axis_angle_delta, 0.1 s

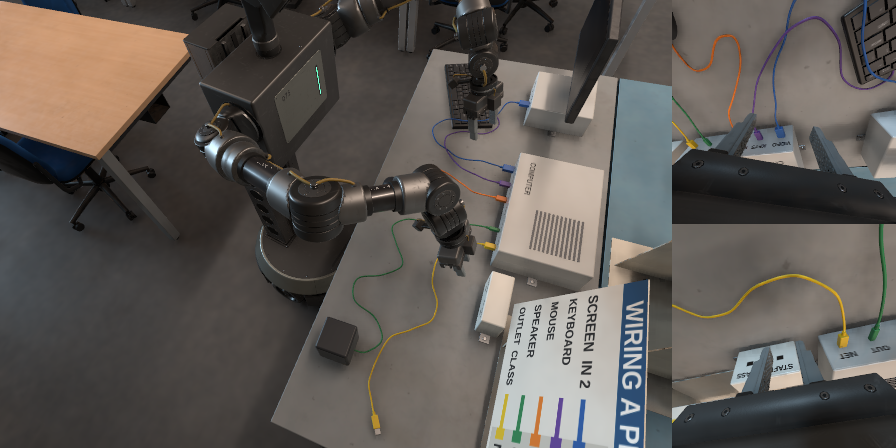R 698 -179 944, 35 6 -94, -16 99 0, 33. L 585 227 992, 24 -7 -97, 30 95 0, 75. Base. Camera 735 -666 1868, -34 40 -85, 85 52 -10

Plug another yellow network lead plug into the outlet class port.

right position: -0.7 -5.8 0.0; rotation: -0.18 0.12 -0.98 2.3
left position: 0.0 0.0 0.0
base: 0.0 0.0 0.0
